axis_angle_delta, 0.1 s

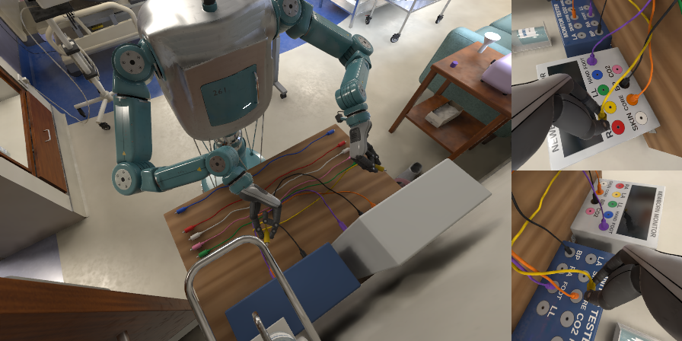R 588 -144 965, 71 -41 -57, 50 87 -1, 3, tips 15 34 124, 16 59 126, 6 45 63. L 586 244 966, 72 40 -57, -49 87 0, 3, tips 15 -34 124, 16 -58 126, 6 -45 63. Base. Camera 728 -239 1582, -45 24 -86, 51 86 -3

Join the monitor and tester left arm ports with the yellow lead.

right position: 1.1 3.0 -0.3; rotation: 0.07 -0.03 1.00 9.5; gripper: 0.0; thumb: 0.1 1.1 -0.3; index: 0.1 -1.0 -0.3; middle: 0.0 0.0 0.0
left position: 1.3 -0.9 -0.4; rotation: 0.00 0.00 -1.00 9.0; gripper: 0.1; thumb: 0.1 -0.8 -0.2; index: 0.2 0.9 -0.3; middle: 0.0 0.0 0.0
